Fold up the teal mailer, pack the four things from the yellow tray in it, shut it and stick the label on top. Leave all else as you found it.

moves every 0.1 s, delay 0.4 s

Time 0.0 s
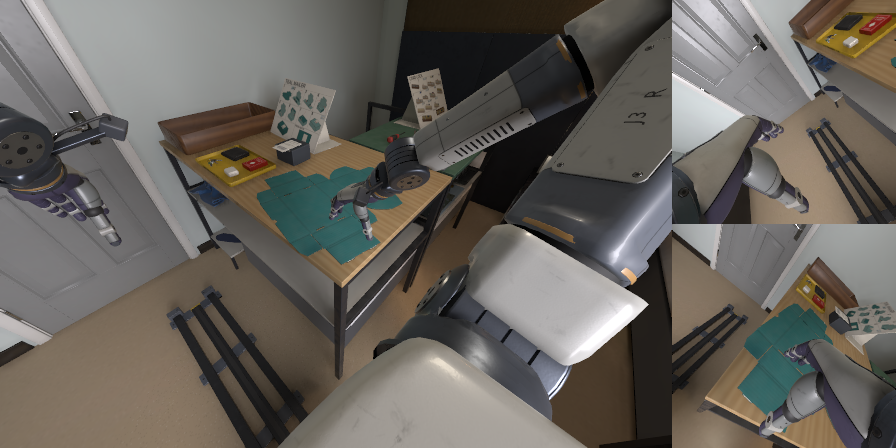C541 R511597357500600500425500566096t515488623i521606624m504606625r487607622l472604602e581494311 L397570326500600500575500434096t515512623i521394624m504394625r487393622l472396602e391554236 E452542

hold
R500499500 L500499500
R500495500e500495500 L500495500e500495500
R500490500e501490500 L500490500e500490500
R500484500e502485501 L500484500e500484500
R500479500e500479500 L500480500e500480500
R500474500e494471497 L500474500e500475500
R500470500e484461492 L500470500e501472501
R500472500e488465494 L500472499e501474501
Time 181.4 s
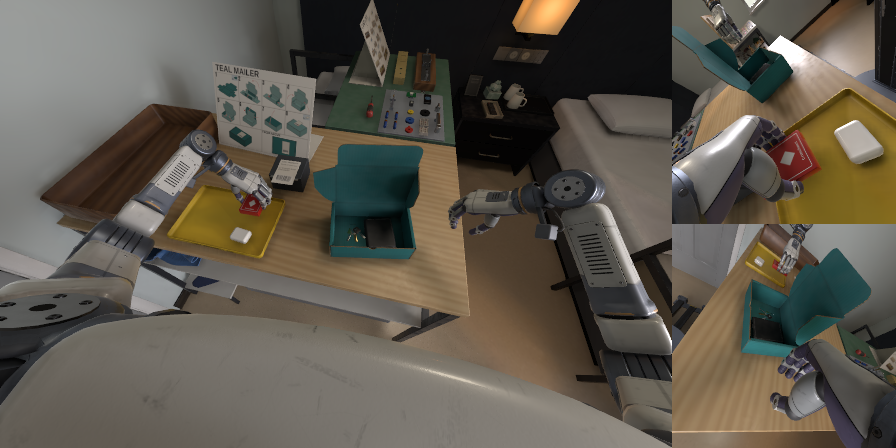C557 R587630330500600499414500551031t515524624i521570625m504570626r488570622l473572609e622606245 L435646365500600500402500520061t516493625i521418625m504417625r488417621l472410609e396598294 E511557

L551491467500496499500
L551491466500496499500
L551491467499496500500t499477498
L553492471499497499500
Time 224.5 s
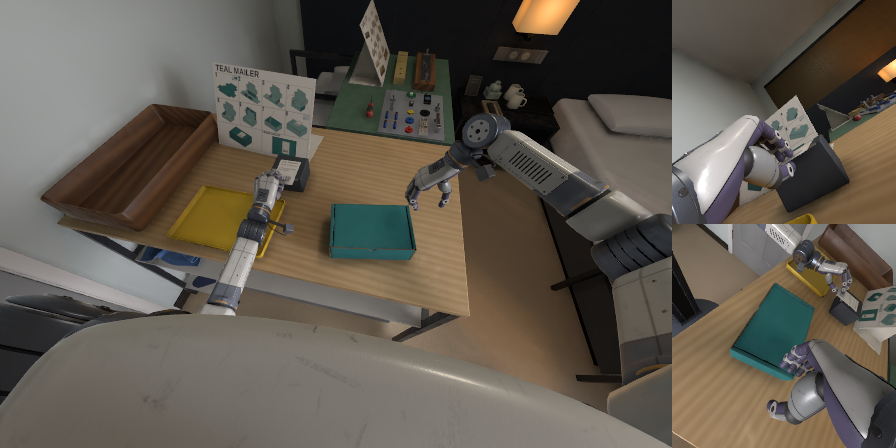C557 R568630349525596487404526510052t515514624i521580625m504581625r487581622l473583609e617576284 L455647387516550585492586450004t515465625i521447626m504446626r487448622l473445610e433634254 E511557

Lt501487496i500508498m500504498
Lt502483494i499511496m501505497r501503499
Li499510496r501503499
Li498512495m501506497
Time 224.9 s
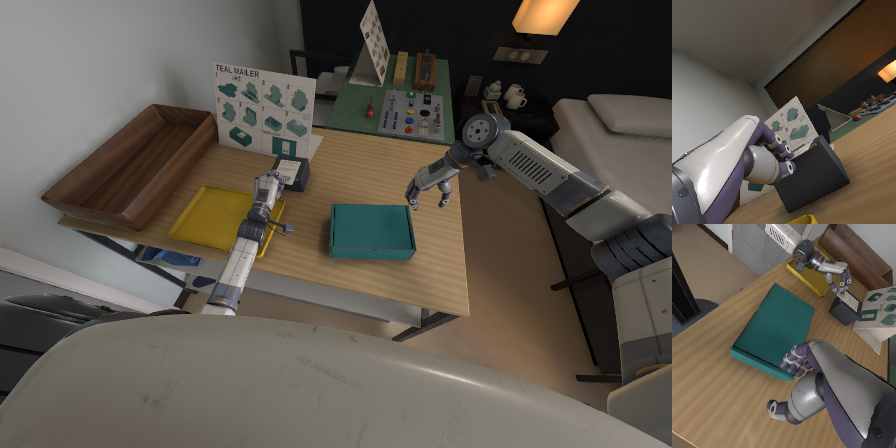C557 R568630349525596487404526510052t515514624i521580625m504581625r487581622l473583609e617576285 L455647387516550585492587451001t515464625i521448626m504447626r487449622l473447610e433634254 E511557

Lt501486495r501503499
Lr501504498
Lm500505498
hold
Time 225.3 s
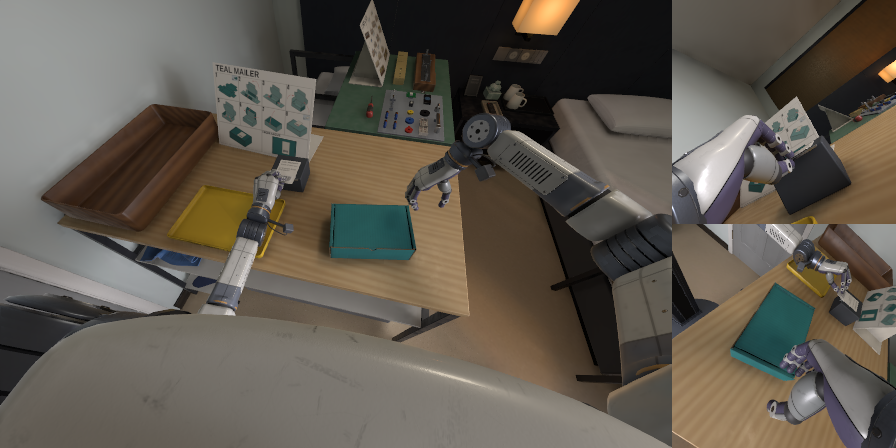C557 R568630349525596487404526510052t515514624i521580625m504581625r487581622l473583609e617576285 L455646387516550585491587451000t515461624i520449626m504448625r487450622l473451610e433634254 E511557

Le506501499
hold
Le510502499
L500503499
L500500495
L500494489499500500500
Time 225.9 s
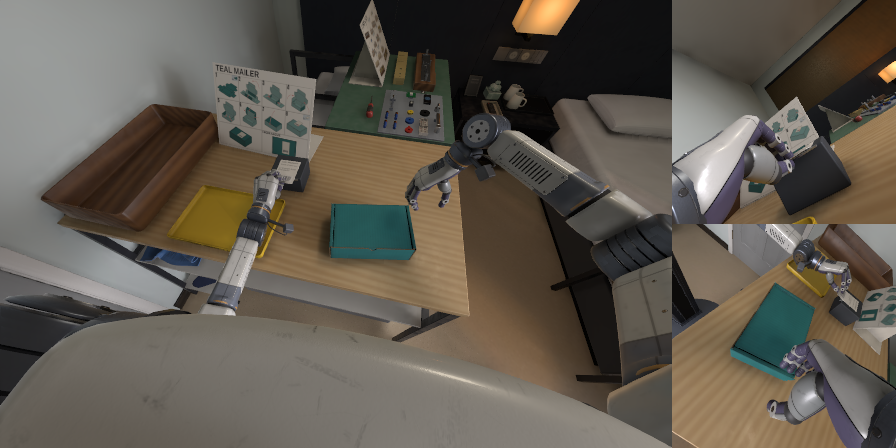C557 R568630349525596487404526510052t515514624i521580625m504581625r487581622l473583609e617576285 L455646387516550585491587451000t515461624i520449626m504448625r488451622l473451610e435635254 E511557

L502479481
L504463472499500500500
L510450469496500501500t502486495i500510496r500501500
L518452471492500502500
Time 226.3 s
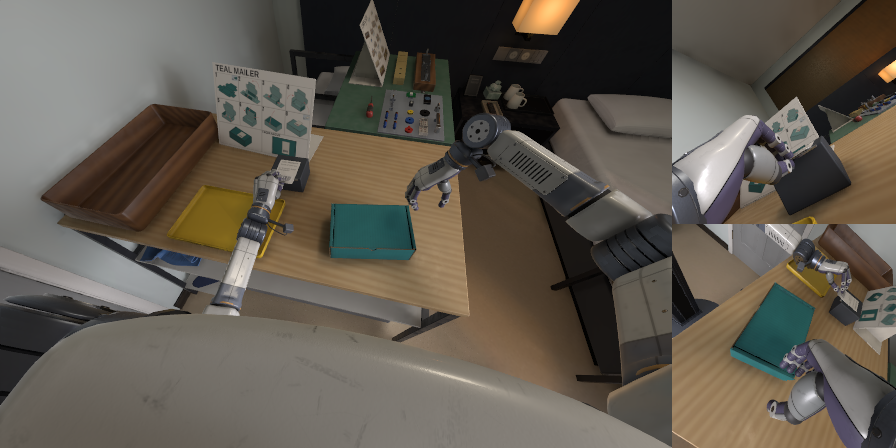C557 R568630349525596487404526510052t515514624i521580625m504581625r487581622l473583609e617576284 L455646385516550585491587451000t515461624i520449626m504449625r488451622l473451610e436635252 E511557

L532464472489499502500e482495490
R500501502 L543478472488498502500e502500494
L551487471487497502500e516504497
L553491471489497502500e520505502
